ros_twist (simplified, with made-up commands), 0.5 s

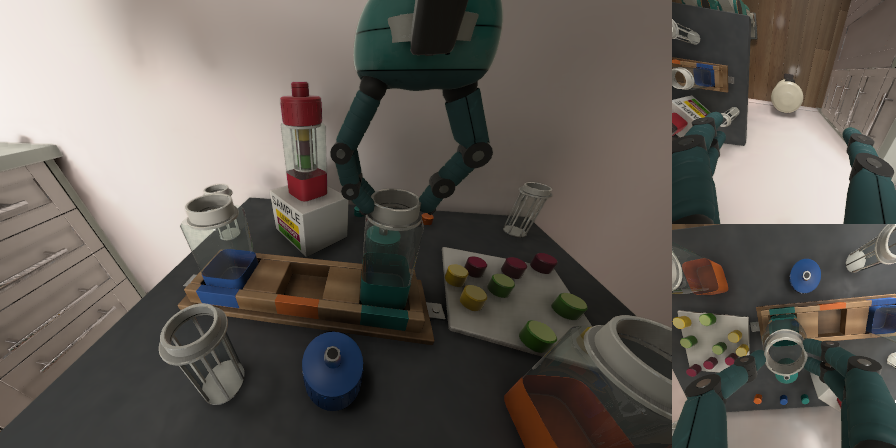R 391 -41 161, 0 0 -100, 12 99 0, 39, tips 0 -28 145, 12 28 146, -12 28 146. L 439 421 317, 1 0 -100, -1 100 0, 126, tips 0 75 145, 12 -74 147, -12 -74 147. Base. Head 4 33. Camera 197 6 254, 84 5 -55, 6 -100 0

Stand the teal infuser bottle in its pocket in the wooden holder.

right_twist: {linear: {x: -0.001, y: -0.003, z: -0.028}, angular: {x: 0.02, y: -0.02, z: 0.00}}
right_gripper: {position: 0.025}
right_thumb: {thumb_x: 0.000, thumb_y: -0.041, thumb_z: 0.016}
right_index: {index_x: 0.000, index_y: 0.033, index_z: 0.011}
right_middle: {middle_x: 0.000, middle_y: 0.035, middle_z: 0.011}
left_twist: {linear: {x: 0.000, y: 0.000, z: 0.000}, angular: {x: 0.00, y: 0.00, z: 0.00}}
left_gripper: {position: 0.126}
left_thumb: {thumb_x: 0.000, thumb_y: 0.000, thumb_z: 0.000}
left_index: {index_x: 0.000, index_y: 0.000, index_z: 0.000}
left_middle: {middle_x: 0.000, middle_y: 0.000, middle_z: 0.000}
cmd_vel: {linear: {x: 0.000, y: 0.000}, angular: {z: 0.000}}
head: {pan: 0.00, tilt: 0.00}
